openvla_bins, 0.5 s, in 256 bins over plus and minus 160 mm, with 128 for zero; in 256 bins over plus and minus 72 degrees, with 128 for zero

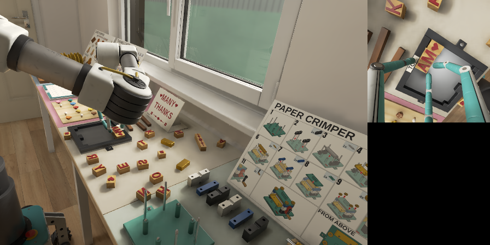R -293 22 944, -9 90 42, -79 19 -58, 41, tips 0 -45 200, 16 9 199, -16 9 199. Base. Camera 495, 9 -89 -44

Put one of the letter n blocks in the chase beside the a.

152 113 110 128 128 128 60 128 128 128 128 128 128 128 128 128 128 128 128
